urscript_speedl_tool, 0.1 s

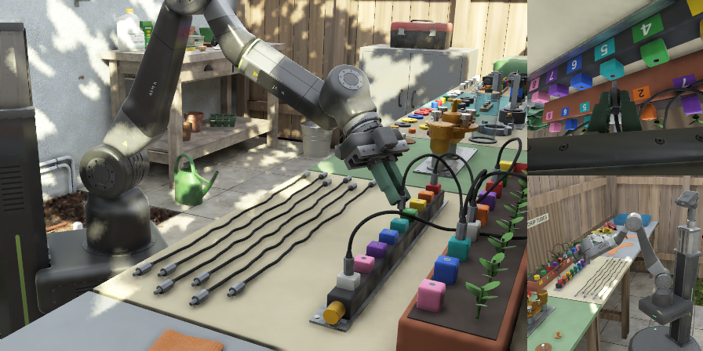R 232 312 949, 37 71 -60, 85 0 52, 12. Base. Camera 405, 0 28 96, 100 -1 0

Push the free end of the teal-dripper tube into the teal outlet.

speedl(in_tool([0.000, 0.002, 0.006, 0.00, 0.00, 0.00]), a=5)
rq_move(255)
set_base([0.000, 0.000, 0.00])
